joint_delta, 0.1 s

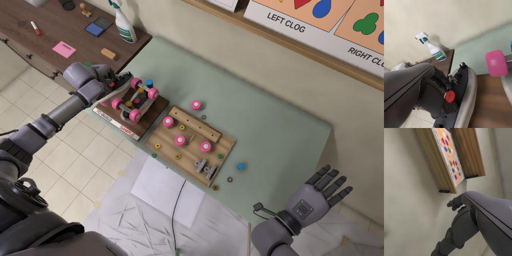R joints -26 0 136 123 21 -151, 444 -255 299, 75 -49 -44, 58 16 80, 96, tips 15 -12 123, 26 105 124, 5 106 125, -16 106 122, -40 102 103. L joints -12 51 91 25 -50 46, 426 613 139, 0 0 -100, -84 -55 0, 32, tips 15 -23 124, 23 -71 125, 5 -71 125, -11 -40 66, -27 -38 59. Torso joints 602. Base. Head 33 69. Camera 207 30 869, 30 20 -93, 54 -84 0

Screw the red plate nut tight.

Rm500500500r500500500 L500500501501500504501t500500501i500499501m500500500r500500500l500500500 B500500500 E499500
